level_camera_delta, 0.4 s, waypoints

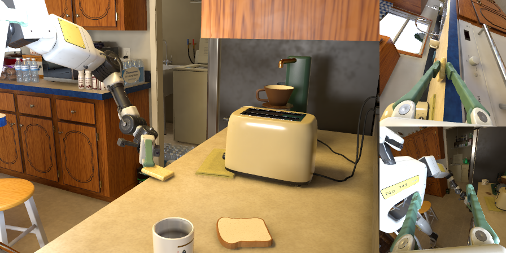R -390 -17 712, -3 7 100, 100 -5 3, 124. L -128 427 1059, 15 10 -98, -12 99 8, 13. Camera 443, 0 26 96, 100 -1 0

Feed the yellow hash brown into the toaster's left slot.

R500500500 L505470495514496528497
